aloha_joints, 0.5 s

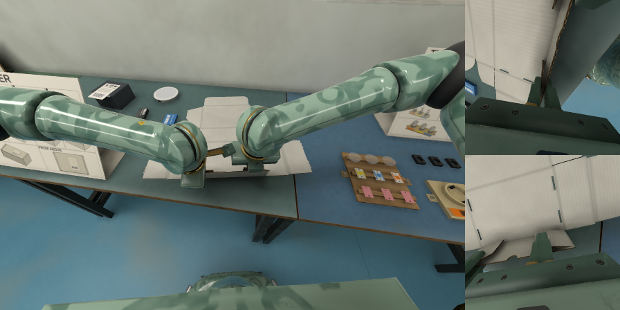R joints 111 24 -108 124 98 -93 131, 444 -73 75, 31 -2 -95, -2 -100 1, 0. L joints 105 26 -106 127 94 -97 44, 429 72 63, 32 -1 -95, -95 1 -32, 9. Torso joints 242. Base. Camera 182 -4 468, 60 -4 -80, -6 -100 0
[1.833, 0.458, -1.843, 2.217, 1.639, -1.689, 0.760, 0.08, 1.934, 0.427, -1.892, 2.156, 1.712, -1.620, 2.292, 0.00, 0.242, 0.000, 0.000, 0.000]

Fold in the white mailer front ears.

[1.830, 0.553, -1.831, 2.217, 1.641, -1.662, 0.646, 0.52, 1.937, 0.538, -1.874, 2.122, 1.738, -1.597, 2.131, 0.00, 0.242, 0.000, 0.000, 0.000]
